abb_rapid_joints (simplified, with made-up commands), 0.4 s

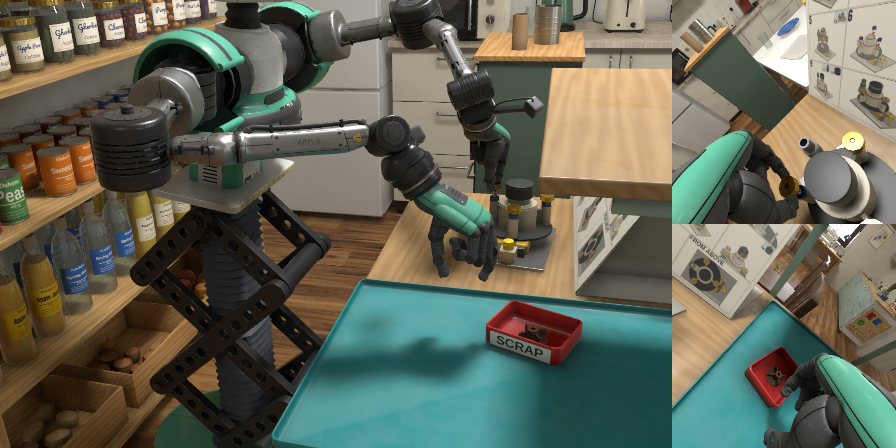R joints 91 78 -86 111 66 -57 37, 532 -327 103, 1 -1 -100, 100 5 1, 24, tips 15 19 125, 15 75 125, 6 43 74, -10 40 66, -21 39 59. L joints 111 4 -111 75 89 -106 147, 522 33 106, 1 0 -100, -15 -99 0, 9, tips 14 -31 123, 15 -65 125, 7 -45 63, -10 -43 56, -22 -41 51. Torso joints 240. Base. Camera 685 -1207 558, -33 86 -39, 94 34 -5
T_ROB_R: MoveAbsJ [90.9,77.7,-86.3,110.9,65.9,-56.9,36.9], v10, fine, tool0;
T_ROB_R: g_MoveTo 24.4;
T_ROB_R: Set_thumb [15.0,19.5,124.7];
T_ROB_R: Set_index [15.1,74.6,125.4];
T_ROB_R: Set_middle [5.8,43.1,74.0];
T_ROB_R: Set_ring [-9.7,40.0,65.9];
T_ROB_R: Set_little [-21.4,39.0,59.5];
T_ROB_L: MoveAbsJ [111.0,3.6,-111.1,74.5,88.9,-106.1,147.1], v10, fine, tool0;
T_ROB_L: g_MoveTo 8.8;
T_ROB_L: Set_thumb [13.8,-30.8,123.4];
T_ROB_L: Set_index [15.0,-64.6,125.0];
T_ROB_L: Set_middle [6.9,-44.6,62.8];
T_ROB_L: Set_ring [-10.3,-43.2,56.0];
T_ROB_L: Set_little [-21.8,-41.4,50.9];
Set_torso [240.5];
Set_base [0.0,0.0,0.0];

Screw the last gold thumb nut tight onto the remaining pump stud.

T_ROB_R: Set_thumb [14.9,19.8,124.7];
T_ROB_R: Set_index [14.9,74.6,125.7];
T_ROB_R: Set_middle [5.7,43.2,73.8];
T_ROB_R: Set_ring [-9.7,39.9,65.9];
T_ROB_R: Set_little [-21.3,39.1,59.6];
T_ROB_L: MoveAbsJ [111.2,3.7,-110.9,74.6,89.0,-106.4,147.0], v10, fine, tool0;
T_ROB_L: g_MoveTo 0.0;
T_ROB_L: Set_thumb [15.9,-42.8,120.4];
T_ROB_L: Set_index [16.9,-52.2,121.8];
T_ROB_L: Set_middle [6.9,-44.6,62.7];
T_ROB_L: Set_ring [-10.6,-42.8,55.8];
T_ROB_L: Set_little [-21.4,-41.4,50.8];
Set_base [-0.1,0.1,0.0];
